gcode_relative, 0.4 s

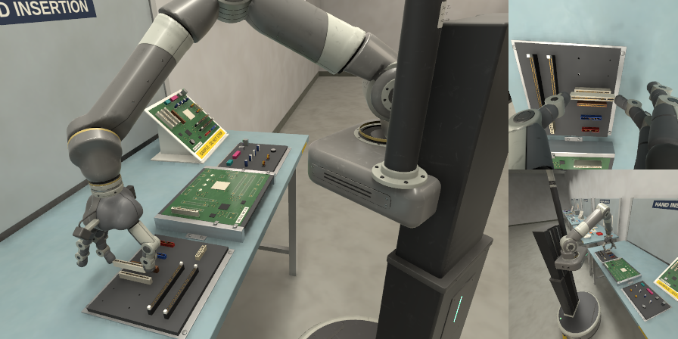R 320 551 83, 0 1 -100, 83 56 1, 79, tips 0 -53 176, 30 100 174, 0 49 178, -30 100 174. Base. Camera -322 658 575, 72 -53 -45, -61 -79 -6

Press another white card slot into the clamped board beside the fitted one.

G91 G1 X54.1 Y-82.1 Z20.2 A0.0 B0.0 C0.0 S64.3
M100 (index) 0.0 -3.0 0.9
M100 (ring) 0.0 -3.0 0.9
